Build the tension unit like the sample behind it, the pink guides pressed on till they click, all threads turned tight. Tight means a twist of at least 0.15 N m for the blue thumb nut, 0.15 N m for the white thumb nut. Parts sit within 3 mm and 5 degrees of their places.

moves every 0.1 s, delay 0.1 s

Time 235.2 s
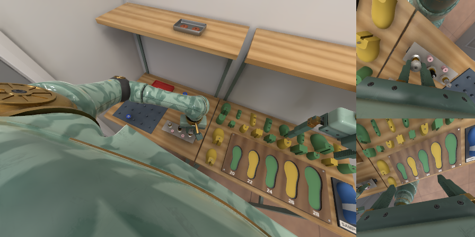C560 R599584276500600500584500446110e628528210 L515638312500600500402500518025e444578328 E532559

L499499498500559501500
L499499499500559500500e500500500
L499499499500560500500
L499499499500560500500
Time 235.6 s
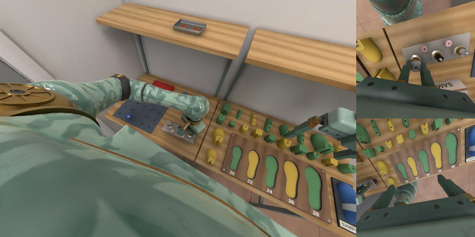C560 R599584276500600500584500446110e627528210 L515638312500600500459500591025e445577329 E532559

L499499499500560501500
L499499499500560501500
L499499499500556500500e500500499
L500499500500478500500
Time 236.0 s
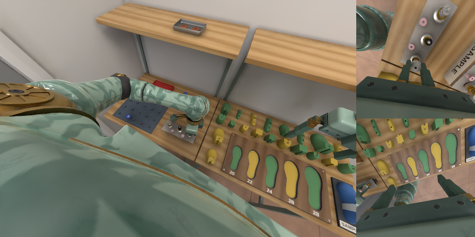C560 R599584276500600500584500446110e627528210 L515638312500600500542500591025e445576330 E532559

hold
hold
hold
hold
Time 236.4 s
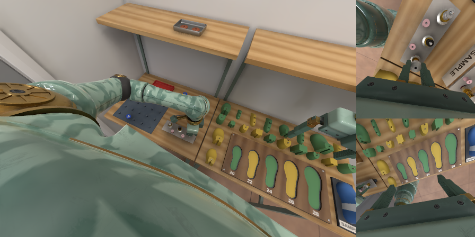C560 R600585277500600500584500446110e628528210 L515638312500600500514500599025e445577329 E532559

L500500499500516500500
L500500499500530500500
L500500499500525500500
hold
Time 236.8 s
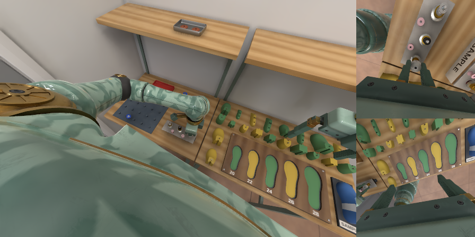C560 R600585277500600500584500446110e628528210 L515638312500600500538500593025e445576330 E532559

hold
L499500500500502500500
hold
hold
L499500500500502500510
